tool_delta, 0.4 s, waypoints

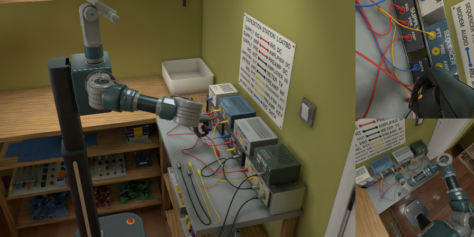R 121 946 1422, 30 89 -35, 76 0 66, 0, tips 18 40 106, 20 49 107, 6 44 67, -10 40 60, -21 40 54. Base. Camera 1031, -1 51 86, 100 1 0

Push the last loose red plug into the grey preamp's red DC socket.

R510497456500500499500t503521485i505481485m500501496r500501497l500501498 B500500501
